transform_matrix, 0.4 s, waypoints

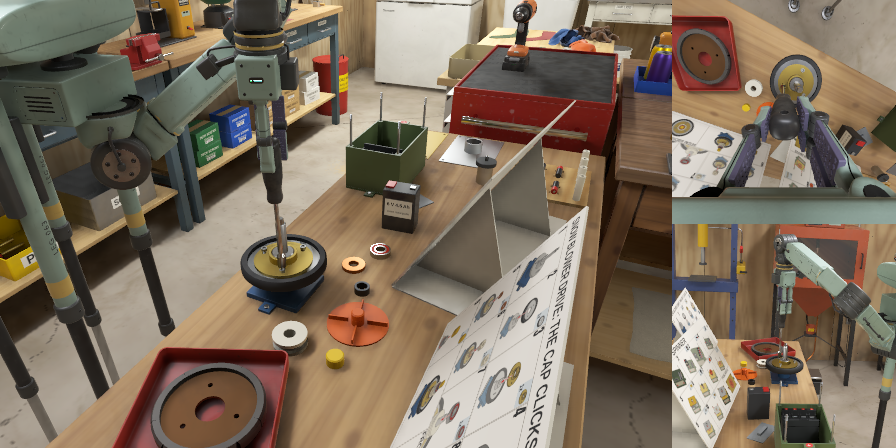R 612 -171 284, -1 2 -100, -17 99 2, 31. Base. Camera 856 -794 570, -20 83 -53, 98 22 -2
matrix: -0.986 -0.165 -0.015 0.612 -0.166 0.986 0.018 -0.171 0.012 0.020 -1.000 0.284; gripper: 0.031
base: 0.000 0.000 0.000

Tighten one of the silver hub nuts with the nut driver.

matrix: -0.436 -0.900 -0.024 0.614 -0.900 0.436 -0.002 -0.174 0.012 0.020 -1.000 0.284; gripper: 0.022
